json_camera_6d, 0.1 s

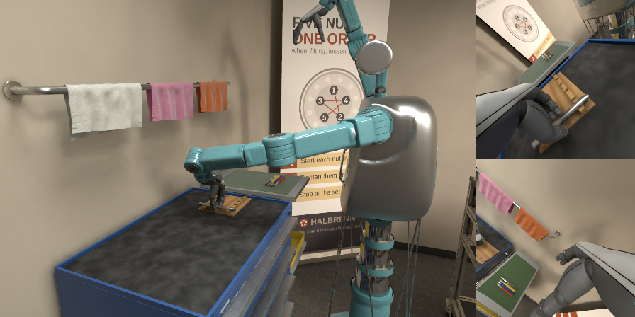R 296 -493 1301, 1 97 24, -89 -10 44, 96, tips 15 -12 123, 21 106 124, 4 106 125. L -79 174 1158, 1 97 24, -42 22 -88, 22, tips 15 -28 124, 21 -65 125, 4 -65 126. Base. Camera 1439, -1 -97 -24
{"right": {"position": [0.296, -0.493, 1.301], "rotation": [-0.456, 0.221, -0.862, -0.890, -0.103, 0.444], "gripper": 0.096, "thumb": [0.015, -0.012, 0.123], "index": [0.021, 0.106, 0.124], "middle": [0.004, 0.106, 0.125]}, "left": {"position": [-0.079, 0.174, 1.158], "rotation": [0.909, 0.093, -0.406, -0.416, 0.223, -0.881], "gripper": 0.022, "thumb": [0.015, -0.028, 0.124], "index": [0.021, -0.065, 0.125], "middle": [0.004, -0.065, 0.126]}, "base": [0.000, 0.000, 0.000]}

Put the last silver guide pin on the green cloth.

{"right": {"position": [0.296, -0.493, 1.301], "rotation": [-0.456, 0.221, -0.862, -0.890, -0.103, 0.444], "gripper": 0.096, "thumb": [0.015, -0.012, 0.123], "index": [0.021, 0.106, 0.124], "middle": [0.004, 0.106, 0.125]}, "left": {"position": [-0.079, 0.174, 1.158], "rotation": [0.909, 0.094, -0.406, -0.416, 0.223, -0.882], "gripper": 0.016, "thumb": [0.015, -0.033, 0.124], "index": [0.021, -0.060, 0.125], "middle": [0.004, -0.059, 0.126]}, "base": [0.000, 0.000, 0.000]}
